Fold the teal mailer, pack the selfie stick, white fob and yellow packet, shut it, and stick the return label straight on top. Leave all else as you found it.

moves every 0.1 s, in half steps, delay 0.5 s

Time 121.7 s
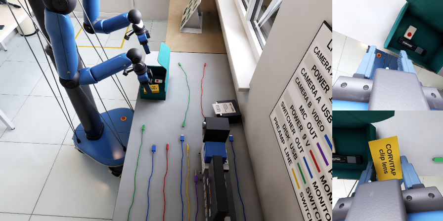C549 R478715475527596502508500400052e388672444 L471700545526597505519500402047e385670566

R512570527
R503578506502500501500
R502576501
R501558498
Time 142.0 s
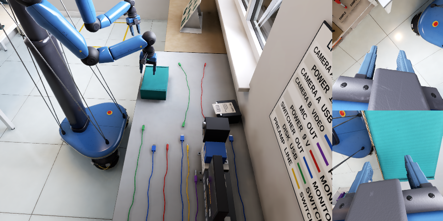C549 R472716510491600501599509492068e403666480 L441721633511599492420504440038e383674578

L430506594505484507500
L433506593505484507500
L437504586505484507497
L453502565504488505500
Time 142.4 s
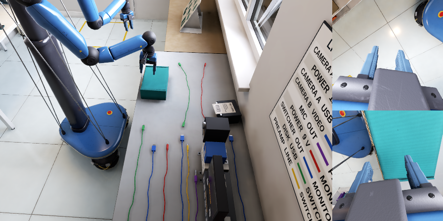C549 R472716510491600501599509492068e403665480 L426722654507600496429502430033e385673585

L470502543503492504500
L486502522
L496500507
hold
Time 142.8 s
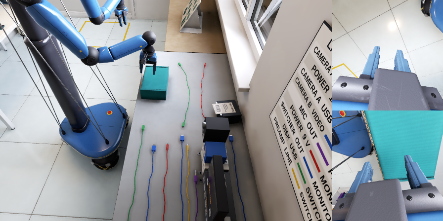C549 R472716510491600501599509492068e403665480 L410724676502600499439500421030e386670599

hold
hold
B502498495
B507494487
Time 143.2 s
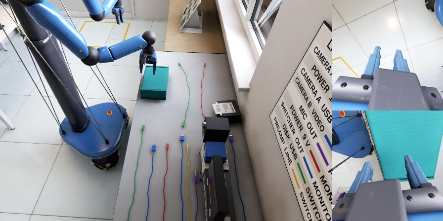C549 R472716510491600501599509492068e403665480 L405724682500600500442500419030e386668604

B513490478
B518485470
B522481461
B525477454
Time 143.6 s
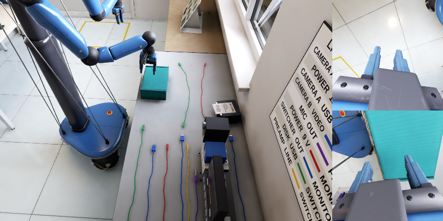C549 R472716510491600501599509492068e403665480 L406724681500600500442500419030e386668604

B528475447
B531472442
B534469437
B535467434
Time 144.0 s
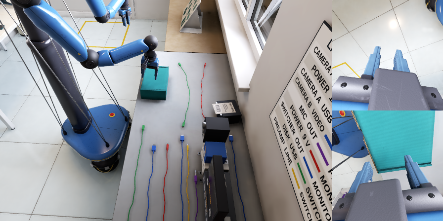C549 R476716496492600501598508484068e405665473 L423724672500600500436500423030e396668597

B536467432
B537466431
B537466431
B536467432
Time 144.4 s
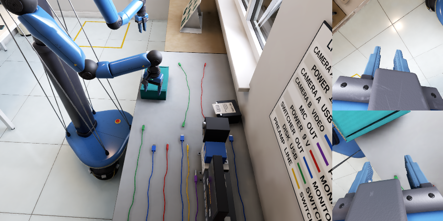C549 R482716457492600503593509465068e408665446 L464724640500600500422500437030e424668570

B534468435
B533470439
B530473444
B527476449
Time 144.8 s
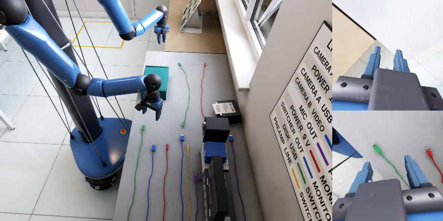C549 R480716414492600505584509446068e405665419 L500724596500600500411500455030e447668537

B524479456
B520483464
B515487472
B510492481
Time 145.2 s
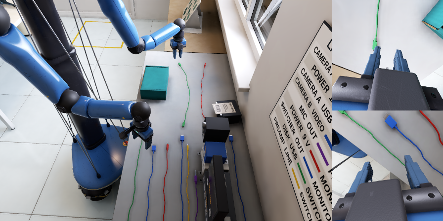C549 R471716381493600506574509433068e399665401 L522724557500600501404500471030e458668511

B506496490
hold
hold
hold
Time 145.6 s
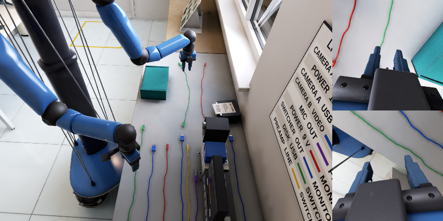C549 R461716357494600507565509424068e392665386 L534724525500600501401500483030e465668486

hold
hold
hold
hold
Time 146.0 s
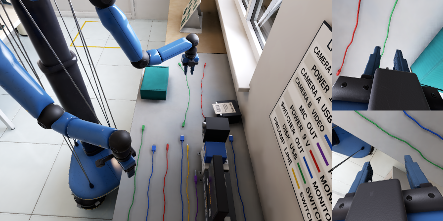C549 R458716352495600507563509422068e389665381 L536724519500600500401500486030e466668479

hold
hold
L501518494
L504540484500502500500
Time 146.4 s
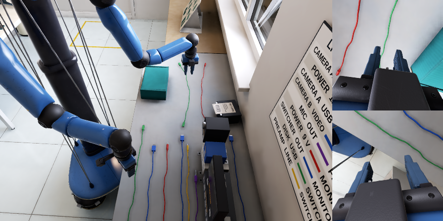C549 R458716353495600507563509423068e389665382 L536724519500600500401500486030e466668479

L504562475500504500500
L506574476500504500496
L504574484
L502562492500500500492
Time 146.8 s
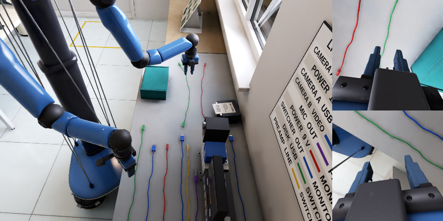C549 R458716353494600507563509422068e389665382 L536724519500600500401500486030e466668479

L499546497
L500530500
L499514502
hold
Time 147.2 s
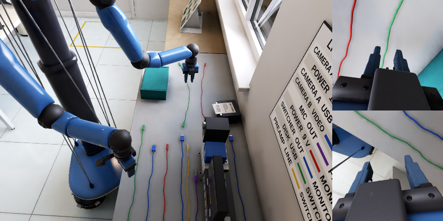C549 R458716352495600507563509422068e389665382 L537739514500600500401500488030e467668478

hold
L500500500500500500478
hold
hold
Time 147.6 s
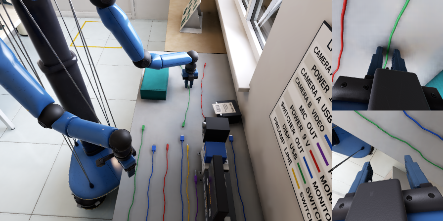C549 R458716353495600507563509422068e389665382 L538748514500600500401500488022e469668479

hold
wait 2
L498498499
L494484499500502500500
L487470500500504500500
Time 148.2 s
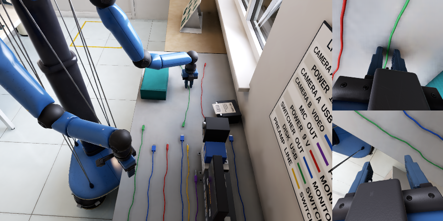C549 R458716353495600507563509422068e389665382 L537748514500600500401500488019e469668479

L472472496500508500500
L458482493500512500500
L447492492500512500500
L447498492500512500500
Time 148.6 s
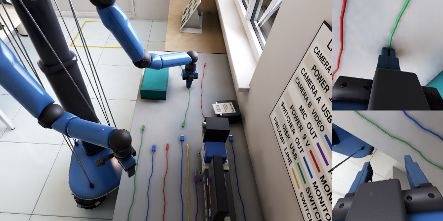C549 R458716353495600507563509423068e389665382 L537748514500600500401500488003e469668479

L455508494499512502500
L468518496499512502500
L480524498500508500500
L491524500500506500500
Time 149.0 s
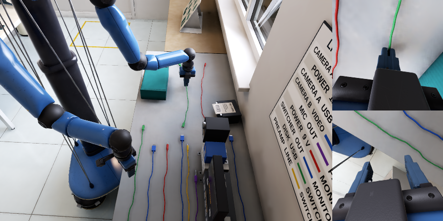C549 R458716353494600507563509422068e389665382 L532743513500600500400500494003e462670476

L496516500
hold
L500500500
hold
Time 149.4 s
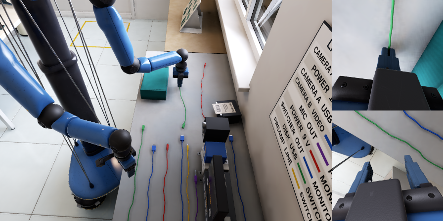C549 R458716353495600507563509422068e389665382 L522744511500600500400500503003e454672472

L500498500500500500521
hold
L500500500
hold
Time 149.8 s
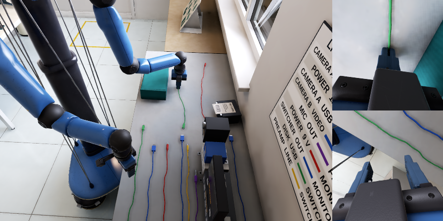C549 R458716353495600507563509422068e389665382 L521748511500600500400500506003e453672472

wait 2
L500496500
L503476499
L505456498500500500504
L506450501504496500500
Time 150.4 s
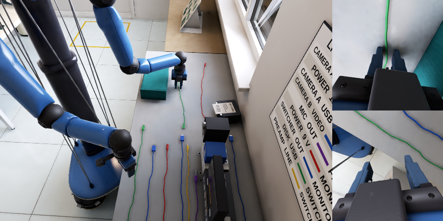C549 R458716353495600507563509422068e389665382 L521748511500600500400500506024e453672472

L503458506511490501505
L499482518526478503500
L496502528539466503500
L500510530544464499500
